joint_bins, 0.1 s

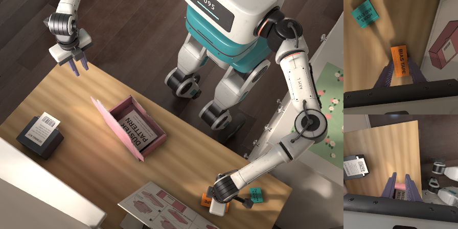R joints 99 29 -91 69 -84 97 -47, 566 -199 218, 0 -1 -100, -100 5 0, 28. L joints 92 58 -116 74 -82 67 -45, 504 448 17, 0 0 -100, 86 52 0, 44. Torso joints 330. Base. Camera 786 477 1338, -28 -27 -92, -73 68 2

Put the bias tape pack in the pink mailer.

128 128 128 128 128 128 128 55 131 129 129 130 128 132 129 83 128 128 128 128
